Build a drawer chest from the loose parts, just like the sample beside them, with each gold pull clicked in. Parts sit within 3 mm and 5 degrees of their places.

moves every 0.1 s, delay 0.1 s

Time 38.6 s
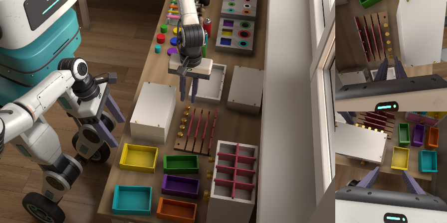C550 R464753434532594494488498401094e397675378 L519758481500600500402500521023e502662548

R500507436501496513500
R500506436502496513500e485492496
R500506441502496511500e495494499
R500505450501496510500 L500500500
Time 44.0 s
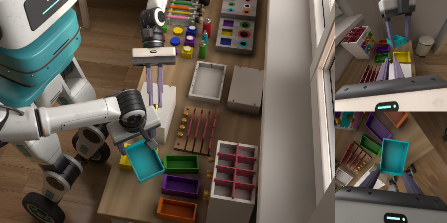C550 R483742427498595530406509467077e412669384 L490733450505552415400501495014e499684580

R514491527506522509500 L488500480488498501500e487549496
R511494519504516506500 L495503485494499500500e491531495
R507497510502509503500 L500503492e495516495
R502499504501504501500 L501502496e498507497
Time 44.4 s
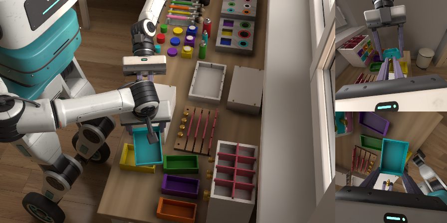C550 R487740436497593537400501491077e418669388 L487733443507542410400500493014e495698578

hold
R500500500
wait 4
L499501499
L499501497e497508498
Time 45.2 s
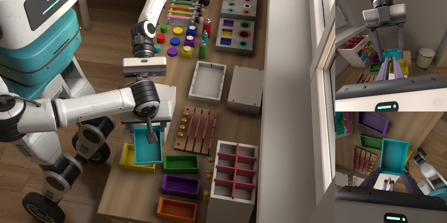C550 R487740436498593537400501492077e418669388 L487734443507542410400500493014e495699578

L500503494499499500500
L500504491
L501504491
L501503492
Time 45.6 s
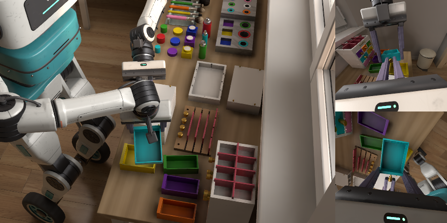C550 R487740436498593537400501492077e418669388 L487735439508541409400500492014e494703575

L500503493
L501503494
L500503494e497507495
L500503494e496509495
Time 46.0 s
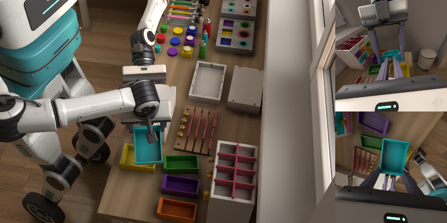C550 R487740436498593536400500492077e418669388 L487736437508541409400500492014e493705572

R500499502501500500500 L500503495e497508496
L501502496e497506497
hold
L500500499
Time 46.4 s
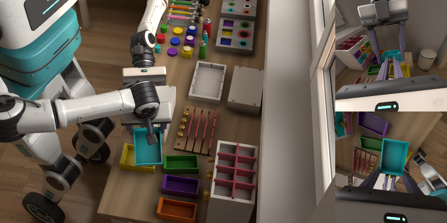C550 R487740435498593536400500493077e418669388 L487737436507541409400500492014e492707572

L500500502
R500498504 L500498504
L500498503
L500499502
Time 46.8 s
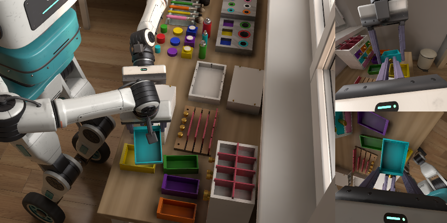C550 R487740436498593537400500492077e418669388 L487736437508542409400500492014e492707573

hold
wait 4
L500500501499500500510
hold
L500499501500500500500
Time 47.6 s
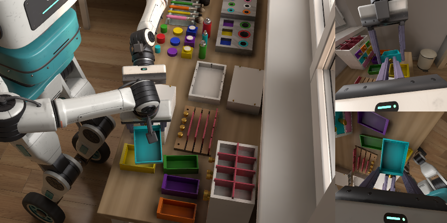C550 R487740436498593537400500492077e418669388 L487736437508541409400500492014e492708573

hold
hold
hold
L500500501
L500499503
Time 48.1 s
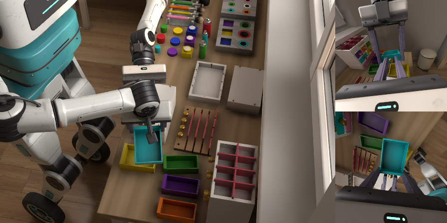C550 R487740436498593537400500492077e418669388 L487736438508541409400500492024e492707573

L499496508
L499494514
R498499502500499500500 L504496517504500499497
R495499504499497499500 L513500518510501499500
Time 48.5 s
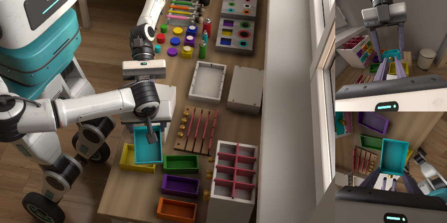C550 R487740436497593537400500492077e418669388 L488734443508543410400501492024e492704578

R488498509497493497500 L525507520517503498500e520451501
R478497516496487495500 L539513524525504497500
R468495522495482493500 L548516528530505496500
R461494528493477492500 L552516531534506497500
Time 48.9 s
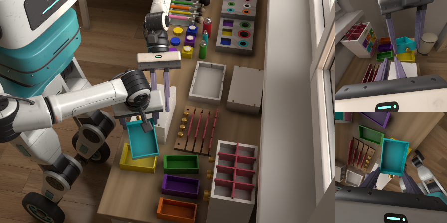C550 R478738443499595531404507474077e414667385 L503739453506570429400507498021e500682576

R457494532492474491500 L553516534536507498500
R458497534492473492500 L552514534535508498500
R461501534492473494500 L549513533533508499500
R464507536492474495500 L545512531531508500500
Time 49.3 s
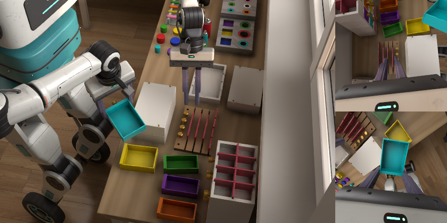C550 R460737457501598519423513437077e413663385 L526745468502596472401506513021e503671559

R467511537493475495500 L538510526526507500500
R469513538493474496500e533495526 L525506516517504500500
R474516538492474497500e540497534 L512504509509502500500
R487522537491474497500 L505503504504501499500
